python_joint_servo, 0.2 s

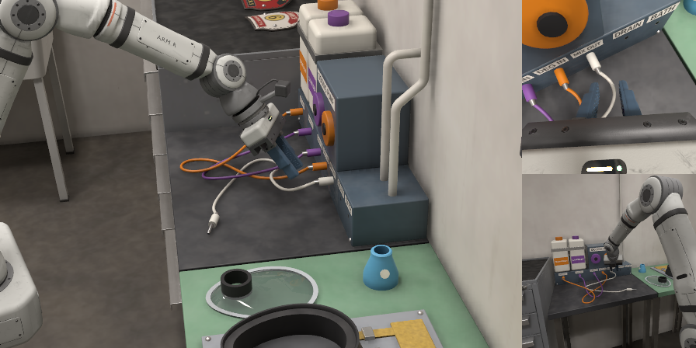R joints 9 23 101 -38 30 59, 673 -167 888, 44 -38 -81, -64 -77 1, 28. Torso joints 324. Base. Camera 9 -1464 1677, 37 80 -48, 90 -44 -4
arm.servo_j([0.160, 0.408, 1.759, -0.658, 0.520, 1.038])
arm.gripper.move(0.028)
torso.move(0.324)
base.move(0.000, 0.000, 0.000)

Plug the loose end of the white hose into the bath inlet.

arm.servo_j([0.097, 0.402, 1.753, -0.741, 0.745, 1.417])
